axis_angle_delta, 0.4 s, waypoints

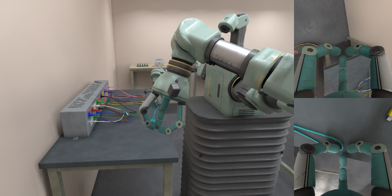R 333 -516 8, 0 0 -100, -21 -98 0, 18, tips 0 -17 132, 15 9 133, -15 9 132. L 420 409 269, 36 13 -93, 87 32 38, 12, tips 0 14 132, 12 -7 132, -12 -7 133. Base. Camera 459 829 487, -4 -95 -30, -100 4 -2

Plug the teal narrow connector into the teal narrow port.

right position: 0.0 0.1 3.3; gripper: 0.3; thumb: 0.0 0.5 -0.2; index: -0.6 -0.3 -0.3; middle: 0.5 -0.3 -0.3
left position: 0.0 0.0 0.0; rotation: -0.97 0.23 0.03 0.1; gripper: 1.3; thumb: 0.0 0.0 0.0; index: 0.0 0.0 0.0; middle: 0.0 0.0 0.1
base: 0.0 0.0 0.0
